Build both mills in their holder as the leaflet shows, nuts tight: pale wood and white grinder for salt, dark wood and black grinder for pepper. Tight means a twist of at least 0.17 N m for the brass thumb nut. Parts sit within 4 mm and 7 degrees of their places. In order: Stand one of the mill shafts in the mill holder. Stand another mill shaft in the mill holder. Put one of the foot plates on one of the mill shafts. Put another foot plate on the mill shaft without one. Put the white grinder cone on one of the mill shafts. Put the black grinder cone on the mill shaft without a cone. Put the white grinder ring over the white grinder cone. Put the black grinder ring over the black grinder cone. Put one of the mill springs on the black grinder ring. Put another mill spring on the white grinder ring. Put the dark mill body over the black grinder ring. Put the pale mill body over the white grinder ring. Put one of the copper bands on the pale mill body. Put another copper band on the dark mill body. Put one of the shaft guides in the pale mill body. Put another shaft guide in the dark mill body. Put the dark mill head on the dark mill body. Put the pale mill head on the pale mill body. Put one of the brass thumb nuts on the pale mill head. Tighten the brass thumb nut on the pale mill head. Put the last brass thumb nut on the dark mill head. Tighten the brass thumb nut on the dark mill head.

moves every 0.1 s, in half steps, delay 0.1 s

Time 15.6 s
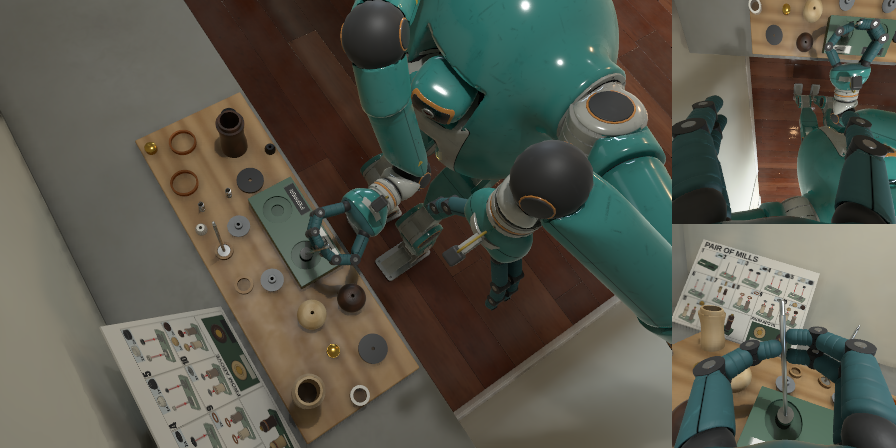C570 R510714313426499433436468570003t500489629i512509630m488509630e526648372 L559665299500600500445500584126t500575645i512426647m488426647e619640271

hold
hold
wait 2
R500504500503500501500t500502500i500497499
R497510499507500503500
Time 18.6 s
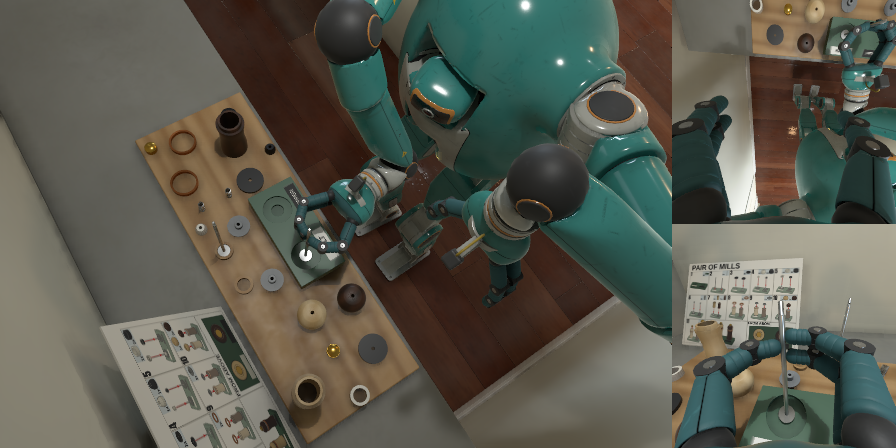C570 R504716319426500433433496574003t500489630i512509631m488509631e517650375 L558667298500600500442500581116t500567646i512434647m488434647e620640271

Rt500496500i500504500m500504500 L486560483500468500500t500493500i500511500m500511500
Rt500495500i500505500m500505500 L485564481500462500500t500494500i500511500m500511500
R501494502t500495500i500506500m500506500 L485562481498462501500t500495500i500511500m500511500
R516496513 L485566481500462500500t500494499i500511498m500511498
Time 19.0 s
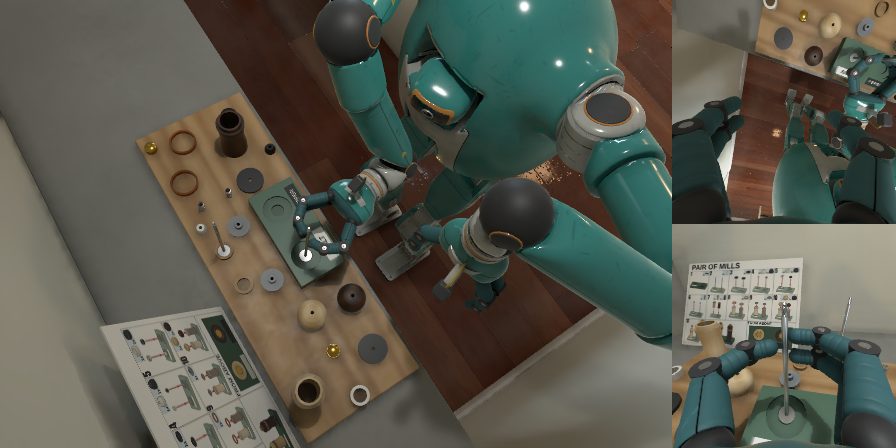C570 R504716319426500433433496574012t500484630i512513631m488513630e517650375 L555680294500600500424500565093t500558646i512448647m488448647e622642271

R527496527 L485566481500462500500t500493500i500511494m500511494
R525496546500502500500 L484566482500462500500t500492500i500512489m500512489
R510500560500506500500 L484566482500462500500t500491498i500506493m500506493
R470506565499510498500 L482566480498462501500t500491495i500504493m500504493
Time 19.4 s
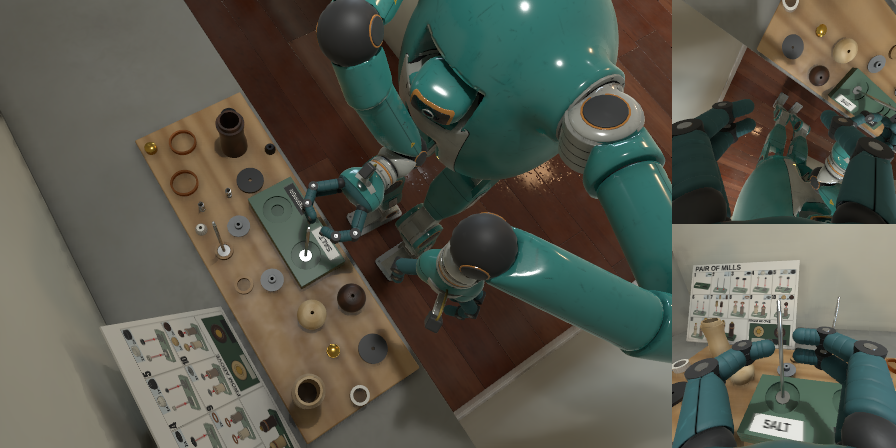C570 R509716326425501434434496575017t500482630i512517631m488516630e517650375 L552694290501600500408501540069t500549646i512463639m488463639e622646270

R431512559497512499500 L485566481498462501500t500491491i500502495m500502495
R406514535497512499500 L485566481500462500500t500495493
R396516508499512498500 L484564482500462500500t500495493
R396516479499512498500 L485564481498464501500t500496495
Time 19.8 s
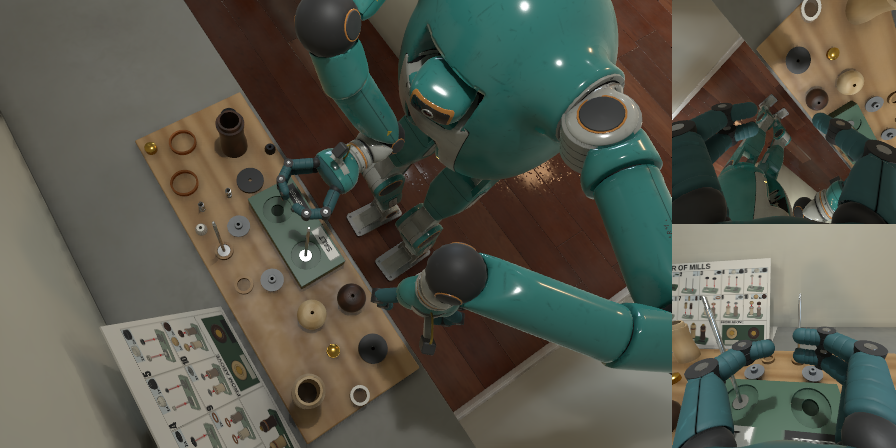C570 R493718337420500440440498580018t500482630i512517631m488517630e510651379 L549709286501600500401501512056t500539637i512466633m488466633e621651268

R404514462499510498500 L484566479498464501500t500496498i500502500m500502500
R429510460499508498500 L485566481500462500500t500495501i500505499m500505499
R455506467499506498500 L484564482500462500500t500500499i500500501m500500501
R478502481 L485566481500462500500t500501498i500499500m500499500
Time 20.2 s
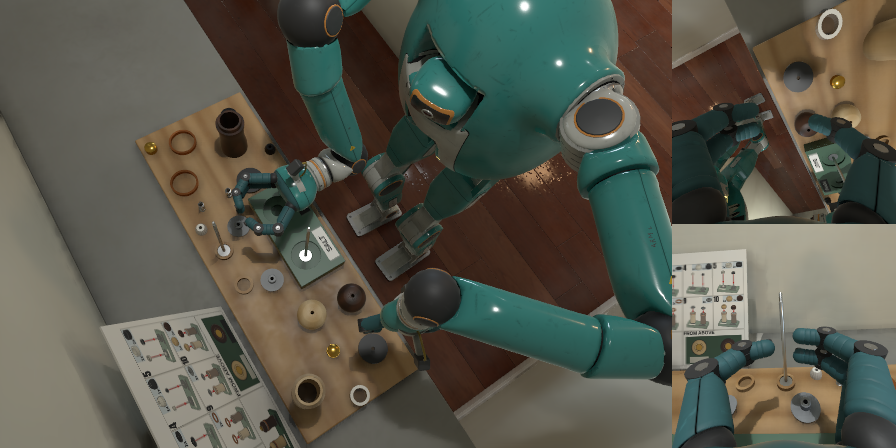C570 R474721329416500446446500584018t500482630i512517631m488517630e503652383 L545725281501600500402501480047t500533634i512468633m488468633e617659267

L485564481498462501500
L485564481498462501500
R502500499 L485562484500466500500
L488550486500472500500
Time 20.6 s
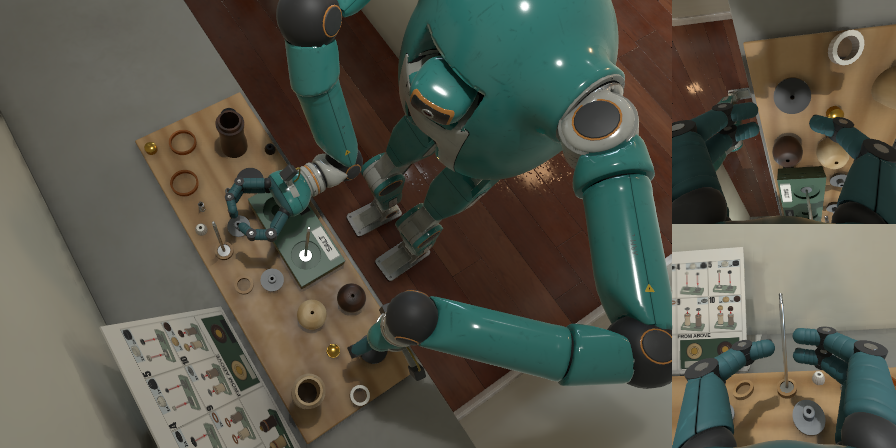C570 R473721328416501446446500584018t500482630i512517631m488517630e503652383 L542738278501600499410501456051t500535632i512467633m488467633e614665267

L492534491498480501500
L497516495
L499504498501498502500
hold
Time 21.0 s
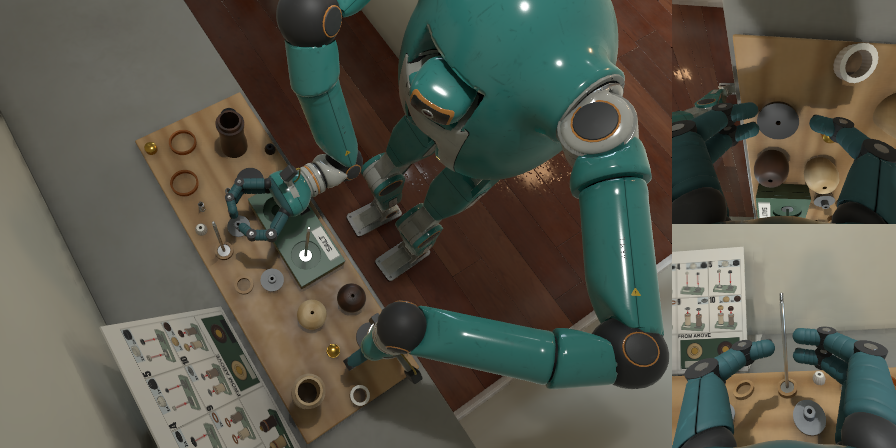C570 R473721328416501446446500584018t500482630i512517631m488517630e503652383 L541744276501600499416500446051t500535632i512466633m488466633e612669267

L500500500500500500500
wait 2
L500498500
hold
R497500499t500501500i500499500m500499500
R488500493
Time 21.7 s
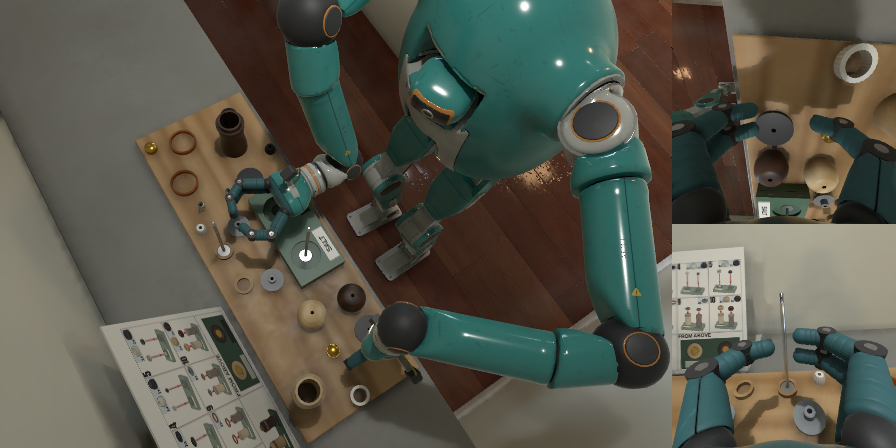C570 R473721328416501446446500584018t500482630i512517631m488517630e503652383 L541744276501600500416500446051t500535632i512466633m488466633e612669267

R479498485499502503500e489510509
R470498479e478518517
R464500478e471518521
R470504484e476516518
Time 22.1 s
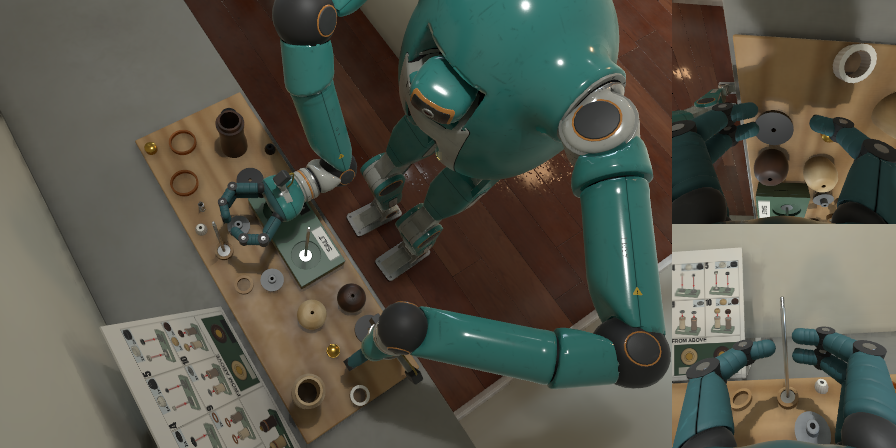C570 R468721324415499447447499585016t500483630i512516631m488516630e499655386 L541744276501600500416500446051t500535632i512466633m488466633e612669267

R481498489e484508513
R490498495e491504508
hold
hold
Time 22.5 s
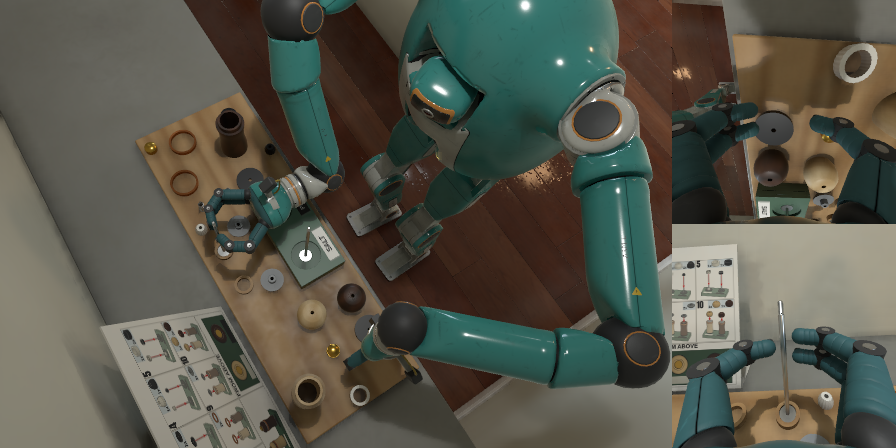C570 R464721322415500447447499585016t500483630i512516631m488516630e497657387 L541744276501600500416500446051t500535632i512466633m488466633e612669267

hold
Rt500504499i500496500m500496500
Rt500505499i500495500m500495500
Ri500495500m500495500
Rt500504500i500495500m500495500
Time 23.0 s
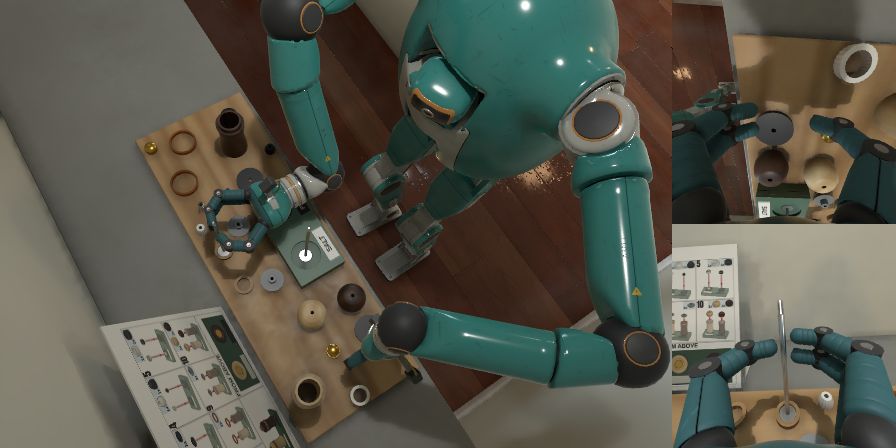C570 R464721322415500447447499585010t500486629i512513631m488513630e497657388 L541744276501600500416500446051t500535632i512466633m488466633e612669267

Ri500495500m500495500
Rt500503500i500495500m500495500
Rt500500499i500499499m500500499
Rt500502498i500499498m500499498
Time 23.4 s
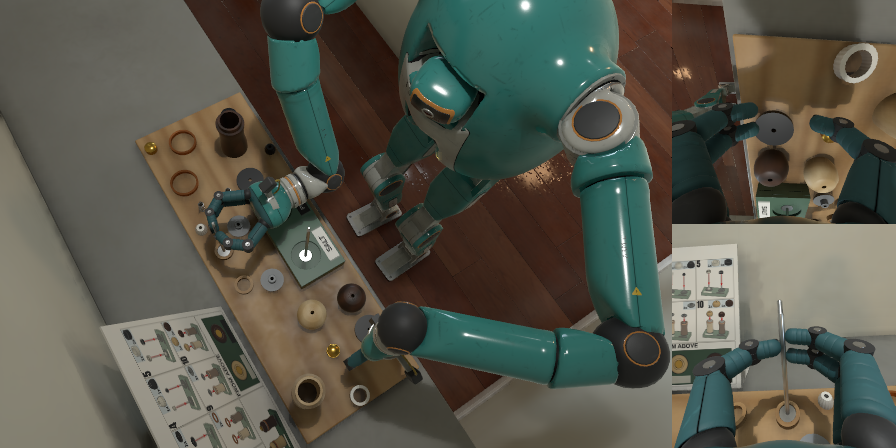C570 R464721322415500447447499585003t500488630i512508631m488508631e497657388 L541744276501600500416500446051t500535632i512466633m488466633e612669267

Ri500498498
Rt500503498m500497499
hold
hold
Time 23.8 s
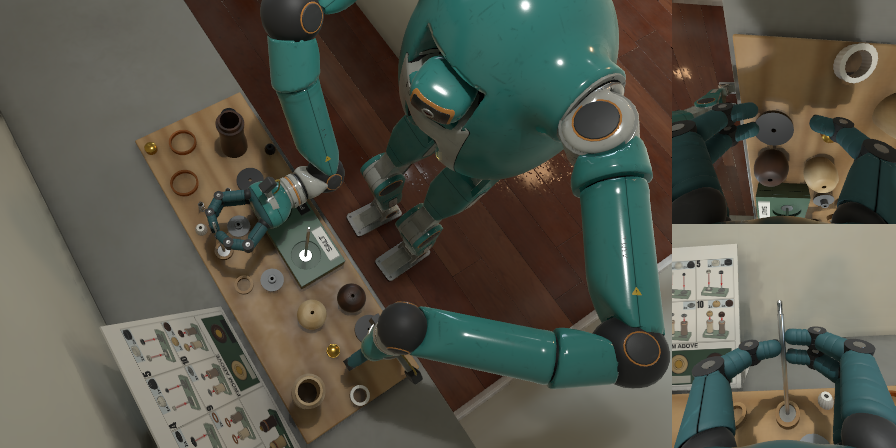C570 R464721322415499447447499585003t500489629i512508630m488508630e497657388 L541744276501600500416500446051t500535632i512466633m488466633e612669267

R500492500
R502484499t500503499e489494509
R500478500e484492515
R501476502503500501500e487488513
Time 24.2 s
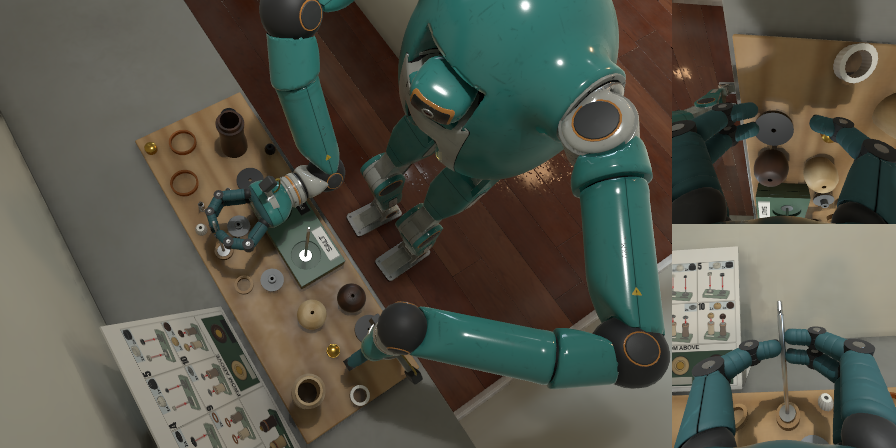C570 R464719322415500447447499585002t500489629i512508630m488508630e496656388 L541744276501600500416500446051t500535632i512466633m488466633e612669267

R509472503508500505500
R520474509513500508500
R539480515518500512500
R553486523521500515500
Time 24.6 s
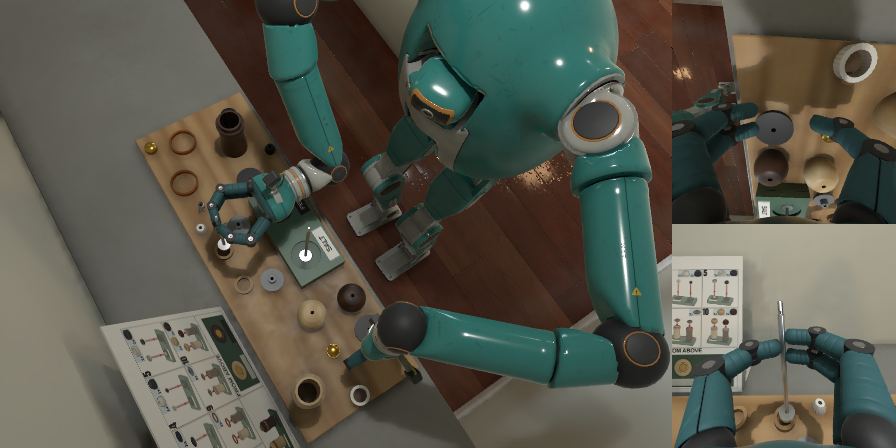C570 R466714323415500447447493585002t500489629i512508631m488508631e495651390 L541744276501600500416500446051t500535632i512466633m488466633e612669267

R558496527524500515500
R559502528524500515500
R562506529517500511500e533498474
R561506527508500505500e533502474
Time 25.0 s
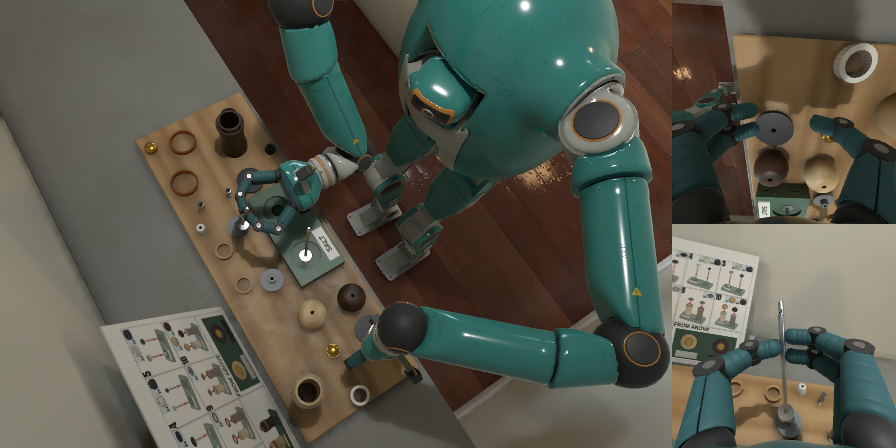C570 R479712329415500447449472581002t500489629i512508631m488508630e501648386 L541744276501600500416500446051t500535632i512466633m488466633e612669267

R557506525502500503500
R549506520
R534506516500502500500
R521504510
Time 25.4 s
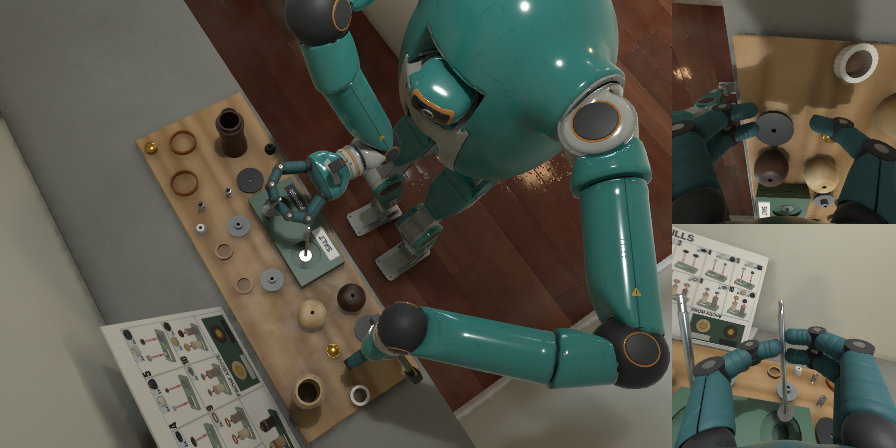C570 R492714335416499446449468580002t500489629i512508631m488508630e507650381 L541744276501600500416500446051t500535632i512466633m488466633e612669267

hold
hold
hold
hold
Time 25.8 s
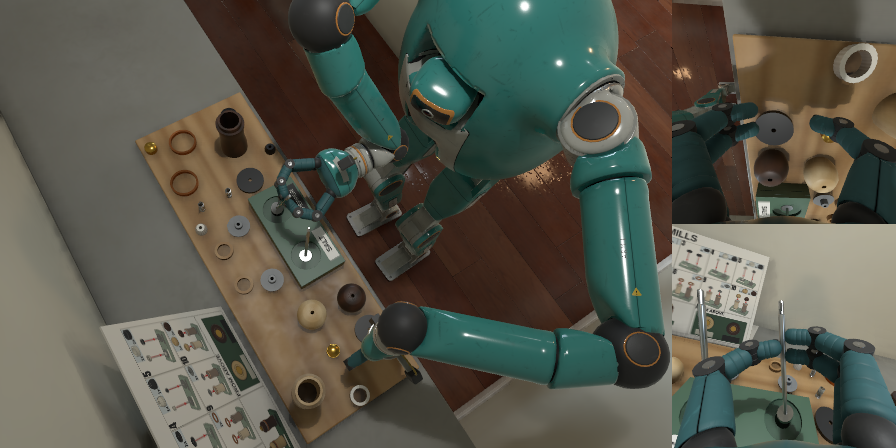C570 R494714336415499447450468580002t500489629i512508631m488508630e507650380 L541744276501600500416500446051t500535632i512466633m488466633e612669267

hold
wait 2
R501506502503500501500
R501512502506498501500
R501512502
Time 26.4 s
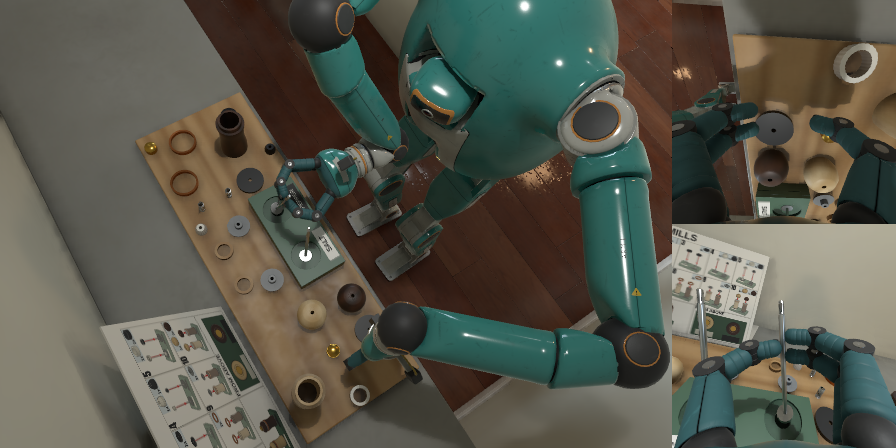C570 R494715336415500447450467580002t500489629i512508631m488508630e507651380 L541744276501600500416500446051t500535632i512466633m488466633e612669267

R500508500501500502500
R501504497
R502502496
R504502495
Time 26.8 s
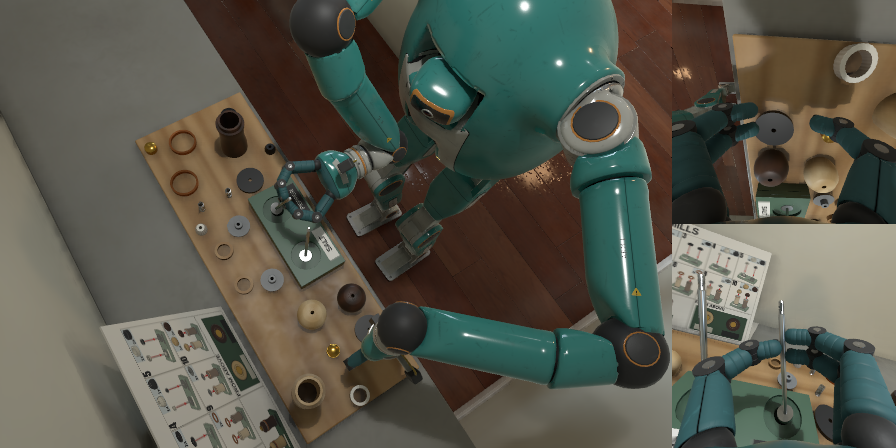C570 R494717336416499447450466579002t500489629i512508631m488508630e508652379 L541744276501600500416500446051t500535632i512466633m488466633e612669267

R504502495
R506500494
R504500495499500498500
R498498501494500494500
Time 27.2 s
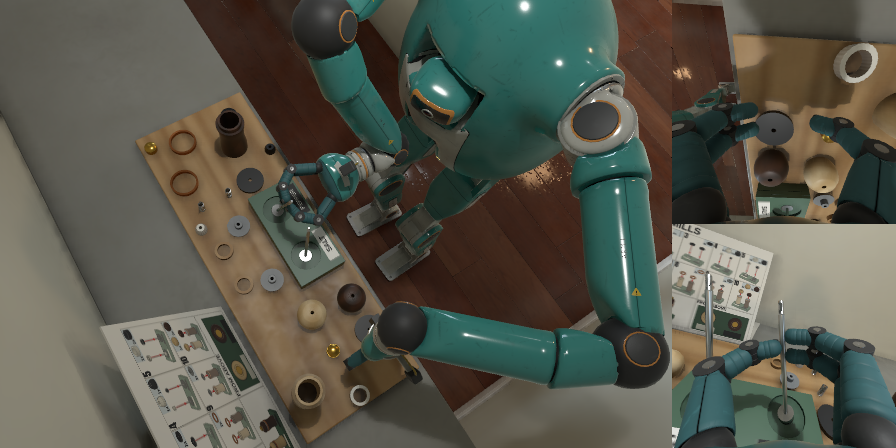C570 R495717335416500446450466579002t500489629i512508631m488508630e509653379 L541744276501600500416500446051t500535632i512466633m488466633e612669267

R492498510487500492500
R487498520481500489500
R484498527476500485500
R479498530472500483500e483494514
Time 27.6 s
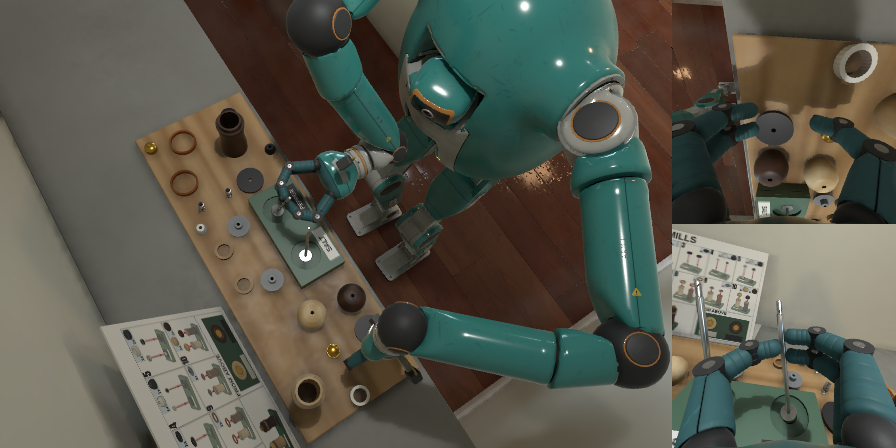C570 R494717337416500447448476582002t500489629i512508631m488508631e506653381 L541744276501600500416500446051t500535632i512466633m488466633e612669267

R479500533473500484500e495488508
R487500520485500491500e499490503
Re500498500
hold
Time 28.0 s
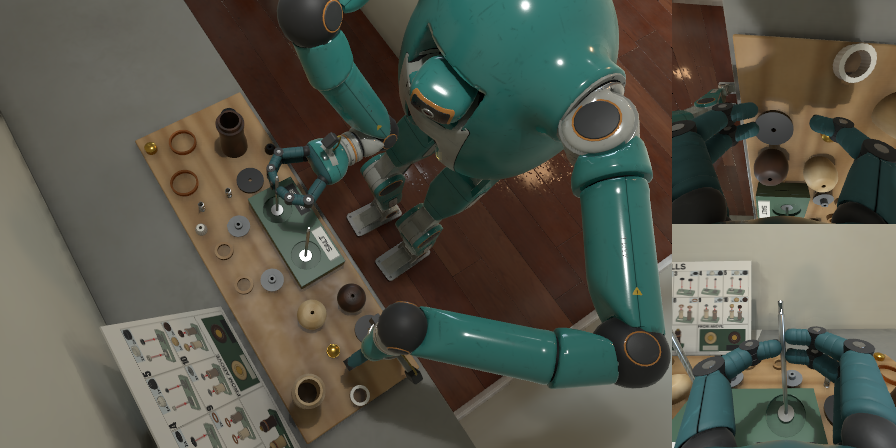C570 R490716343416500446446496584002t500489629i512508631m488508631e503651383 L541743276501600499416500446051t500535632i512466633m488466633e612668267

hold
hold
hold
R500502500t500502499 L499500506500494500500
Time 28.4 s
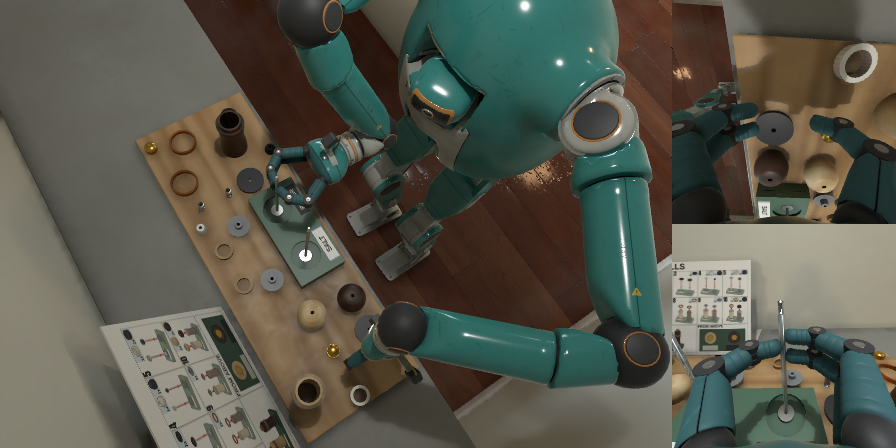C570 R490716343416500446447496584002t500489629i512508631m488508631e503651383 L541744276501600500416500446051t500535632i512466633m488466633e612669267

Rt500501500i500499500m500499500 L498500511500488500500
R500502500t500499500i500501500m500501500 L495498518500478500500
Rt500498500i500502500m500502500 L495498525498470501500
Rt500496500i500504500m500504500 L495498529498468501500
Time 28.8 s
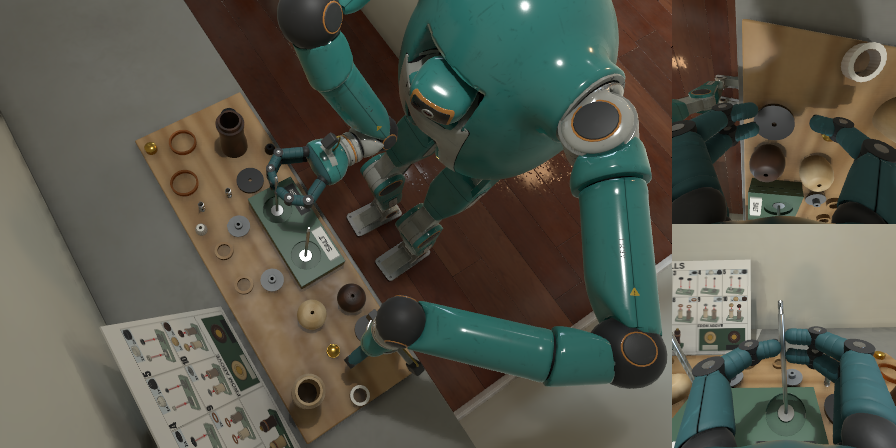C570 R490717343416500446447496584004t500488630i512509631m488509631e503652383 L540743279501600499423500436051t500535632i512466633m488466633e611669267

R500496500t500495500i500505500m500505500 L494498528500470500500
R495480496503500493500t500488500i500512500m500513500 L494498520500476500500
R488460493507500488500t500482501i500518500m500519500 L497500514500484500500
R483440492511502483500t500483502i500519502m500519502 L498500508500492500500
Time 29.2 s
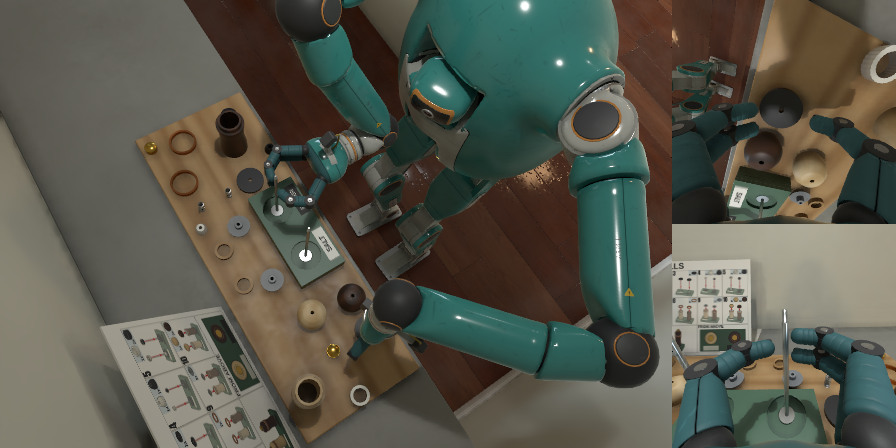C570 R489714342416503447446496584021t500479630i512517631m488517631e503649384 L539743284500600499438499421051t500535632i512466633m488466633e609670267

R481428489515502479500t500489502
R482424488515500476500m500507502
R483428489514500474500t500498501
R484432498516504473500
